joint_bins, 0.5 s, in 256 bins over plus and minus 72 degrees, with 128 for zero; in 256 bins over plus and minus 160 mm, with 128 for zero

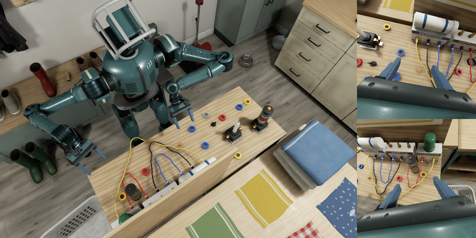R joints 127 112 -107 132 -91 72 4, 367 -394 268, 61 21 -77, 32 -95 0, 84. L joints 99 35 -100 138 -128 89 103, 400 87 211, 64 -4 -77, -7 -100 0, 80. Torso joints 483. Base. Camera 862 -261 1264, -42 27 -87, 57 82 -1

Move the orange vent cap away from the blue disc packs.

128 128 128 128 128 128 128 195 145 168 144 136 159 112 82 185 128 128 128 128
